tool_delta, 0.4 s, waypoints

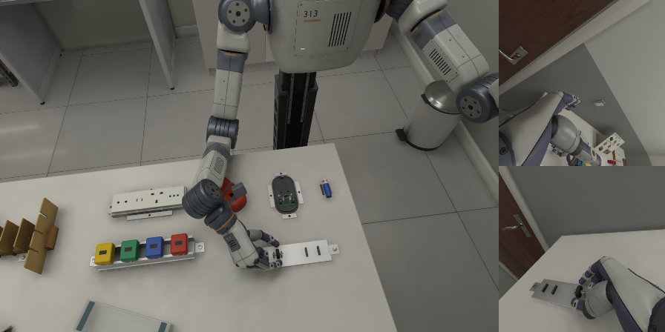R 29 736 228, 74 67 7, 9 0 -100, 17, tips 15 24 124, 15 69 126, 6 44 74, -10 40 66, -21 39 59. L 378 287 285, -97 -2 -25, -23 -39 89, 96, tips 15 12 123, 21 -106 124, 4 -106 125, -13 -107 122, -28 -104 102. Camera 768, -4 84 55, 100 5 0

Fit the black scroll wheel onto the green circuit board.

R499500501500500500489t500512500i500490500m500500500r500500501l500499499 L500500499
